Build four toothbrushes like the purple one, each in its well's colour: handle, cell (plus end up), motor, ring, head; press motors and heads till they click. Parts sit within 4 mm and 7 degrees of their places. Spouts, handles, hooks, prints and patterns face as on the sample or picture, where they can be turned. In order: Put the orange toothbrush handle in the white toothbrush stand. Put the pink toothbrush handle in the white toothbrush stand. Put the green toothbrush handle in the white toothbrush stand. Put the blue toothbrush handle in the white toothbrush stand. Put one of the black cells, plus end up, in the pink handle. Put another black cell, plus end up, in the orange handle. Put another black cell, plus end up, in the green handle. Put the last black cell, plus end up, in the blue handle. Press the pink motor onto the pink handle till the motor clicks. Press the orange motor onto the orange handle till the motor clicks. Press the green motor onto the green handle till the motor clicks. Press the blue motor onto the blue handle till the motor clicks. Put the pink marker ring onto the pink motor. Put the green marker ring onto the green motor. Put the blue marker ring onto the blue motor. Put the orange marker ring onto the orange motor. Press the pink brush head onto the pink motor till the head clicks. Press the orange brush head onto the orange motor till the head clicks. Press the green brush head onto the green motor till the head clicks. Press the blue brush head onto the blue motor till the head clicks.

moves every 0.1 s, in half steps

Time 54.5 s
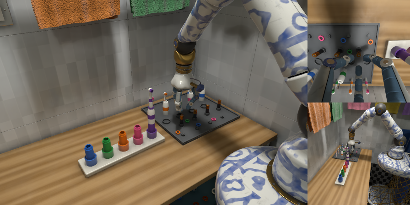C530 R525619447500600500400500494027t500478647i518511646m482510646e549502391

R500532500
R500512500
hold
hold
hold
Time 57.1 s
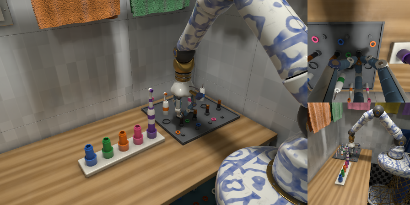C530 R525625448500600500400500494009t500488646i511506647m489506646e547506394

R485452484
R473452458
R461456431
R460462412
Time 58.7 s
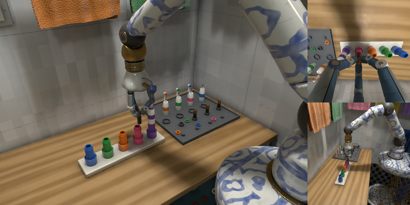C530 R485602415501600500400501492009t500488646i511506647m489506646e537498370

R482520531
R493514513
hold
hold
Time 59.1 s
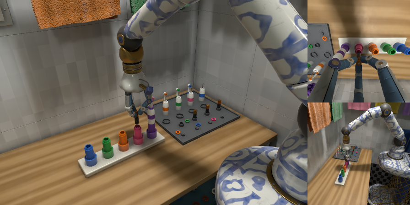C530 R482605419500600500400500492009t500488646i511506647m489506646e534501373

hold
R502508500
R502516500498500500500
R500518500
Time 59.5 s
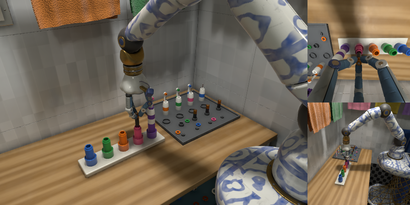C530 R483607419500600499400500492009t500488646i511506647m489506646e534502373

R500516500
R500516498
R500520498
R500524500
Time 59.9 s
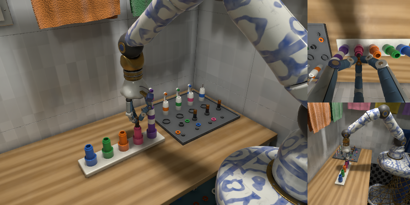C530 R482612419500600499400500492009t500488646i511506647m489506646e533503374

R501526502
R502526500i485493491m513493493
R500524500
R500514500
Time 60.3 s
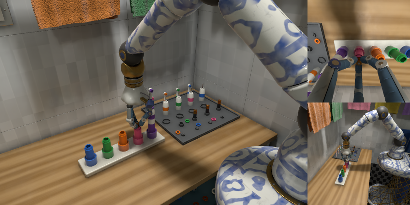C530 R482617419500600499400500492009t500488646i511506647m489506646e531506376

hold
hold
Rt500508497i489495494m510494495
Rt500503499i496498498m504498498
Rt500499500i501500500m499500500
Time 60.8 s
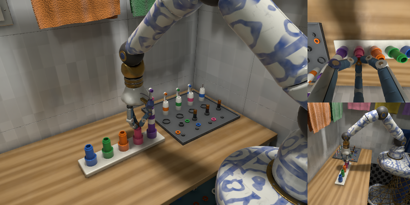C530 R482617419500600499400500492010t500488647i511506647m488506647e531506376

Ri501501500m499501500
Rt500498500i501501500m499501500
Rt500498500i502501500m498501500
Rt500497499m498501499
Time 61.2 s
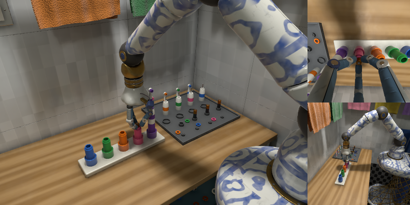C530 R483617419500600499400500492014t500485647i513507647m486507647e531506376

Rt500498499
Rt500499500i502501500m499501500
Rt500499501
R500498500t500497501i503502500m497502501
R500484500t500495500i504502500m496502500
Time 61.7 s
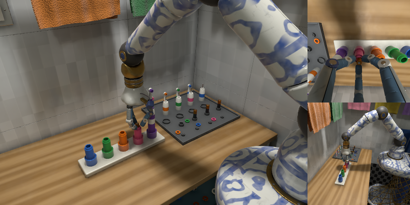C530 R482617419500600499400500492019t500482647i515509647m485509647e531506376

R502468499t500496500m497502500
R509462490
R516462475
R536472453
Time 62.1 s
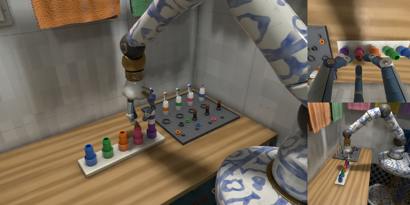C530 R484610416500600499400500492027t500479647i518510647m482511647e535501373

R555486437
R573498438
R584504453
R585508488498502500500
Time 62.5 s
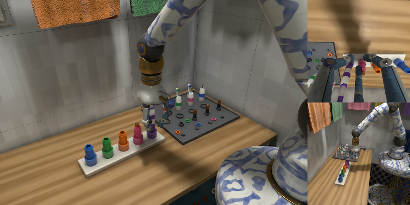C530 R499609404500600500400500492027t500479647i519510647m482511647e545491365

R583510524
R574510557
R565510580500500498500e506510534
R556512592
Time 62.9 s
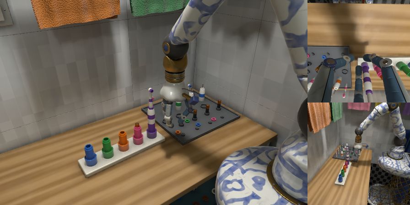C530 R515611415500600499400500492027t500479647i519510647m482511647e550491370

R550512597500502498500
R548512598
R546512598502502500500
R548512596
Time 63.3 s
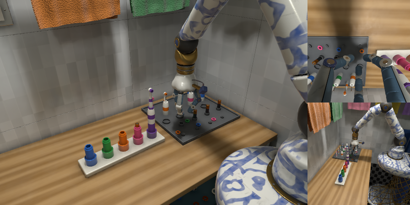C530 R525613434500600499400500493027t500479647i519510647m482511647e551496383

R551516593
R552522583
R547528567
R537530542
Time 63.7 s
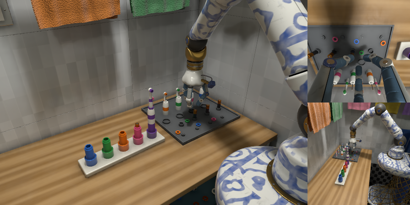C530 R536617453500600499400500494027t500479647i519510647m482511647e554504395

R522528520
R509516506
hold
R500500500
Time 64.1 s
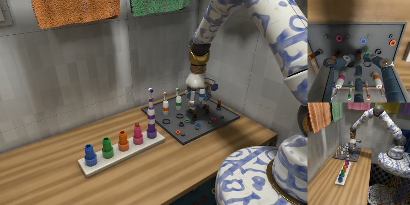C530 R540622458500600500400500494027t500479647i519510647m482511647e555506398

hold
hold
R500510500
R502522500
R501528502
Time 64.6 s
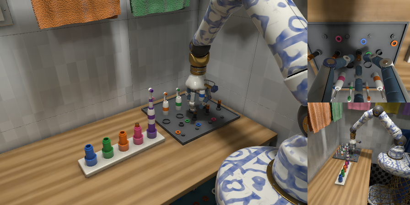C530 R540624458500600500400500494027t500479647i519510647m482511647e555508400

R500526500
hold
R500504500
hold
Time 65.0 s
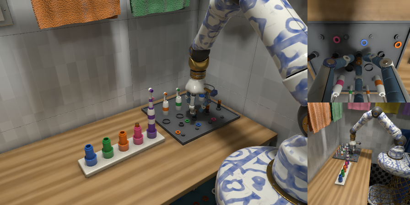C530 R540628458500600500400500494027t500479647i519510647m482511647e554509401

Rt500505500i495497500m505497500
hold
Rt500505500i495497500
Rt500505500i494497500m505497500
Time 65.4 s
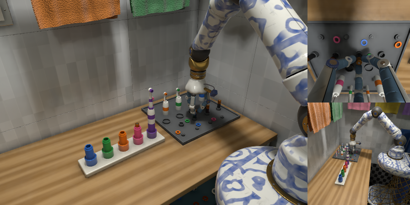C530 R540628458500600500400500494016t500484647i514508647m486508647e554509401

Rt500505500i494497500m505497500
Rt500505500i494497500m505497500
Rt500502499i496498498m503498498
Rt500506497i491495494m508495495
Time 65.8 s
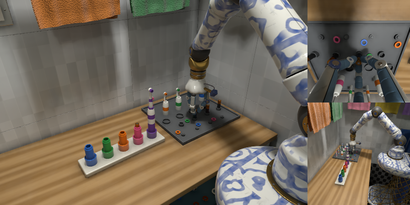C530 R540628458500600500400500494011t500486647i511506648m488507647e554509401

Rt500510494i486492490m513493491
Rt500511494i485492491m515492491
R500492500
R500482500i486492492
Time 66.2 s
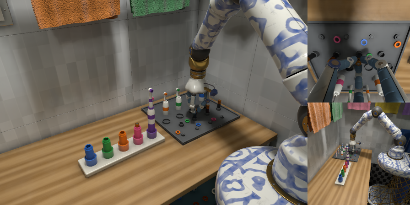C530 R540627458500600500400500494009t500487646i510506647m489506646e554509401

R497468497
R490456491e494476474
R473454475
R452458451
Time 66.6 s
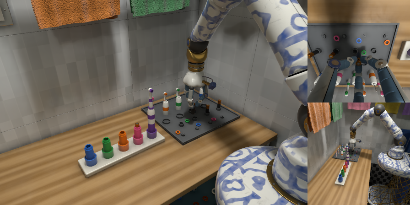C530 R535618454500600500400500494009t500487646i510506647m489506646e553504396

R441464430
R440472417500500500500
R442478411
R444480408
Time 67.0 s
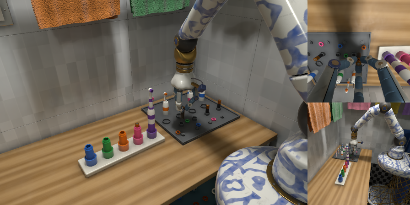C530 R523612436500600501400500494009t500487646i510506647m489506646e550496383

R445480406
R447482405
R445482406498498500500
R442482408
